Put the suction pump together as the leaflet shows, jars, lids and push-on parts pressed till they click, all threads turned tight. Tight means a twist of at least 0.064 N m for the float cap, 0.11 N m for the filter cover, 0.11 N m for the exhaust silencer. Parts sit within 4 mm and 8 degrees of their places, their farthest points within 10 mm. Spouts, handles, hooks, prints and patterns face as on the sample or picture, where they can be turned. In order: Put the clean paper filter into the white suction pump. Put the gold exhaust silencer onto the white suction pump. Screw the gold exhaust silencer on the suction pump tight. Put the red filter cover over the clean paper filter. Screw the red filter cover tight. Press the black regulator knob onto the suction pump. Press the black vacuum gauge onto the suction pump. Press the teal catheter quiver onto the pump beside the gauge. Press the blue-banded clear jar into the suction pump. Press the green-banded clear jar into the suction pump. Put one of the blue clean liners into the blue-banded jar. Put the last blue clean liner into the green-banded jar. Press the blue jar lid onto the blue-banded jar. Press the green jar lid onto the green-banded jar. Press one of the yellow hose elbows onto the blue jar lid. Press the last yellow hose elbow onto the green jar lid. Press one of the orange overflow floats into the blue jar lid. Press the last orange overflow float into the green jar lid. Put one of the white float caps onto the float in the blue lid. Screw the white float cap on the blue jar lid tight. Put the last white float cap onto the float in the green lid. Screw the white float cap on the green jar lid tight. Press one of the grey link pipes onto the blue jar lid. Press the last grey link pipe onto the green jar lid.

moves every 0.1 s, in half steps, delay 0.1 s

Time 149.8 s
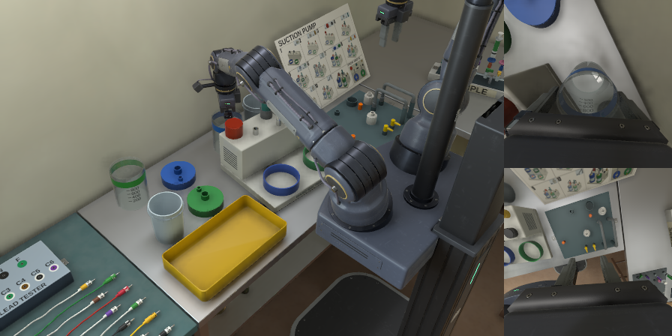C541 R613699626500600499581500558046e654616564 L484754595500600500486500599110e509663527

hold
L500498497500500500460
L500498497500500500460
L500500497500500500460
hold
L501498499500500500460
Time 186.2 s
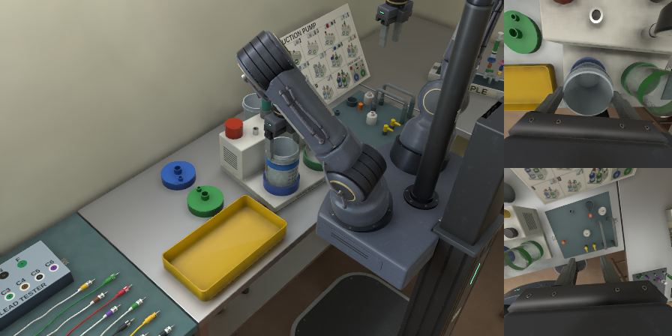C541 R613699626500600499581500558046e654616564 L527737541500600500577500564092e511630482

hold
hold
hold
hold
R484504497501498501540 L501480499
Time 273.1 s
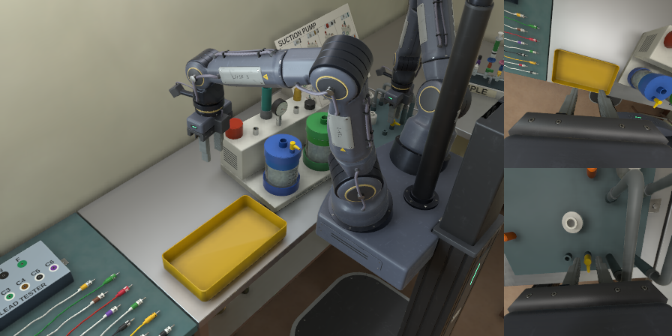C541 R628769618500600500569500572028e626634601 L481699491500600500557500582039e543616451

R501512499
hold
hold
R501498499500500500472
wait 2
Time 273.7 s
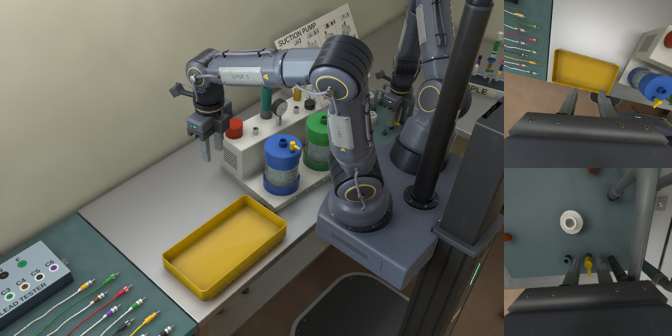C541 R628771618500600500569500572028e626636602 L481699491500600500557500582039e543616451

R501500499
hold
hold
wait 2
R501482499
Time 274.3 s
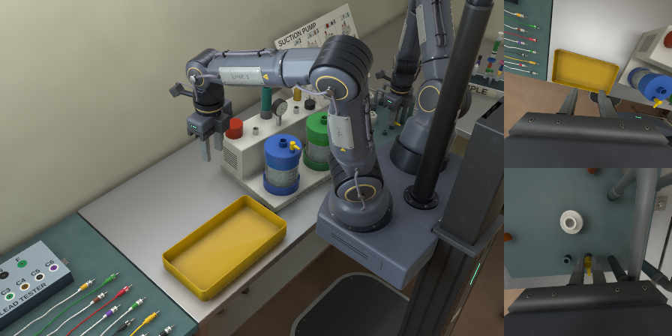C541 R628771618500600500569500572013e626636602 L481699491500600500557500582039e543616451

R500462497
R492438491500502500500
R482422481
R461416465500504500500
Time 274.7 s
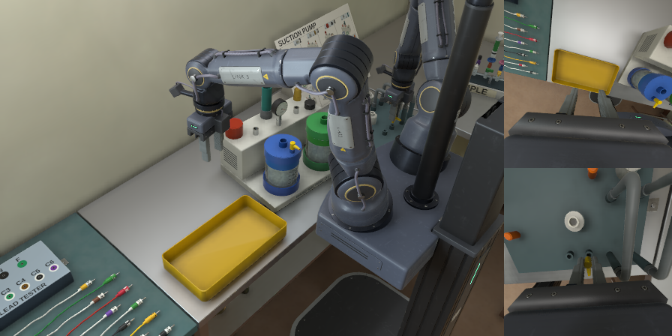C541 R627761617500600500570500571013e625626591 L481698491500600500557500582039e543616451

R445422448500504500500
R436432440500504500500e506454406
R433442437e522464421
R428446433500502500500e525472426
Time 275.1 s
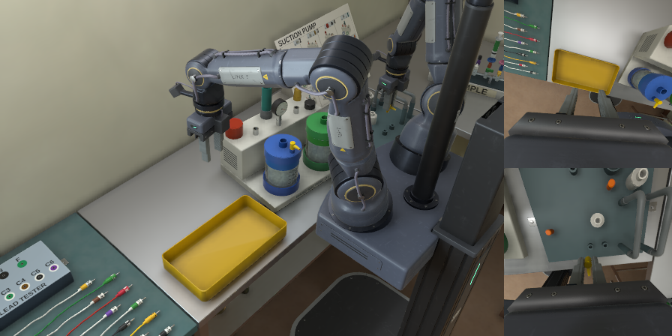C541 R614745606500600500572500569013e627616571 L481699491500600500557500582039e543616451

R429450432500502500500e523480435
R425450428500502500500e522486442
R422452428500502500500e517490451
R424458429499504501500
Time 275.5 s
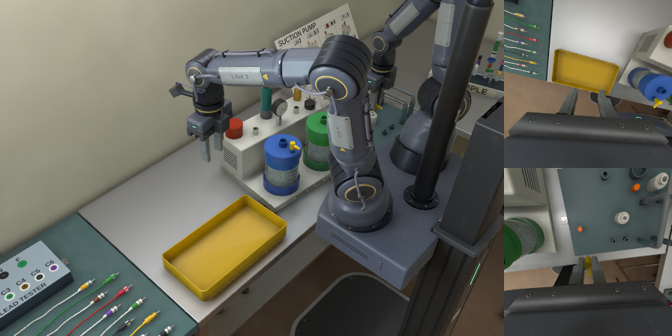C541 R598734591500600501573499568013e631612557 L481699491500600500557500582039e543616451

R422460428
R421460427499502501500
R421462427499502501500
R424468429499502501500
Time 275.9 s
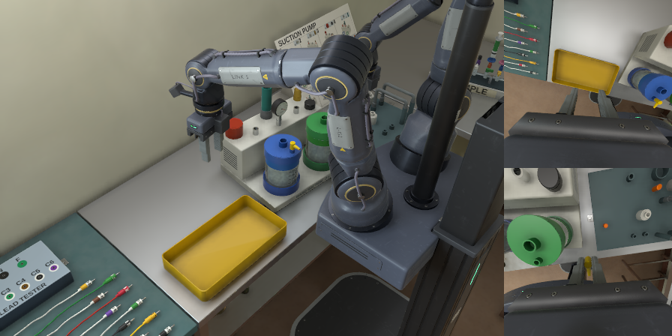C541 R581726576500600501575499567013e629611549 L481699491500600500557500582039e543616451

R430472435499504501500
R445482448e467504462
R460494464499502501500
R478508480499502501500
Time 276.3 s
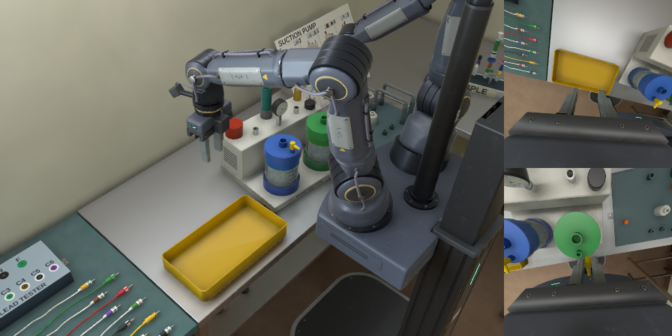C541 R567721563500600501576499565013e622612541 L481699491500600500557500582039e543616451

R493518493
R501516499
hold
hold
